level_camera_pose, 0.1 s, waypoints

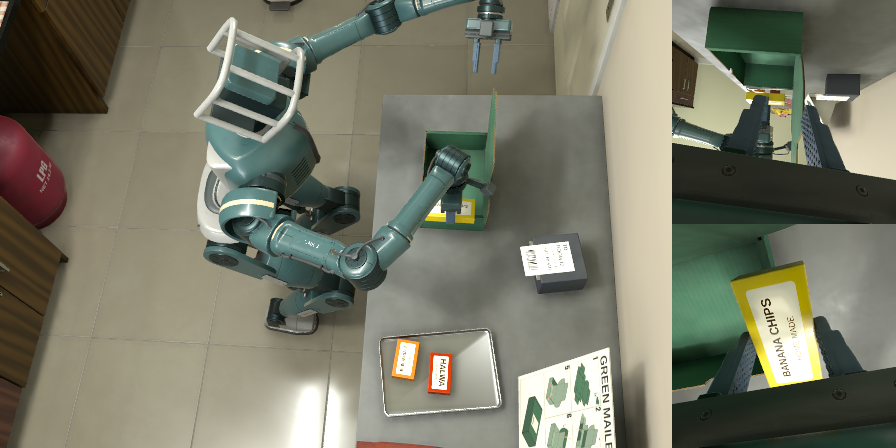R 80 1647 842, -1 100 -2, -12 -2 -99, 56. L 187 1582 1198, -15 58 -80, 96 -11 -26, 36. Base. Camera 2591, -11 89 44, 99 12 0
R520912461499600498488498401056 L547896550485558420596489474036 B500500500

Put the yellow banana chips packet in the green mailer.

R522912468499600499487499401054 L549895545487551415598496483036
